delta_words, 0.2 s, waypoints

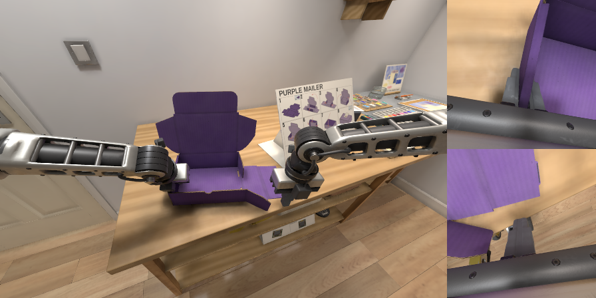R 183 394 253, 0 100 1, 100 0 6, 0. L -158 401 335, -3 87 48, 100 -1 7, 9. Base. Head -8 38. Camera 423, 0 62 79, 100 0 0

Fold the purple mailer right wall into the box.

R left 28 down 2 near 43 tipaway 0 L down 5 away 1 tipaway 1 close 2 B500500500 E501500
